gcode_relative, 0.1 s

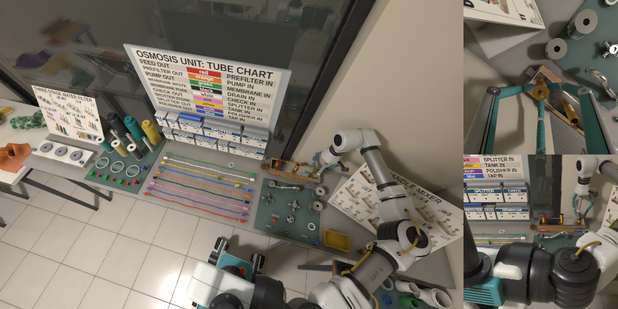R 659 -244 84, 2 0 -100, -28 96 -1, 31, tips 0 -22 199, 19 11 200, -19 12 199. Base. Camera 102 16 971, 47 19 -86, 36 -93 -1

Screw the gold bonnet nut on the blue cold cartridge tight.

G91 G1 X-0.2 Y-0.5 Z0.0 A0.3 B0.0 C-12.0 S16.7
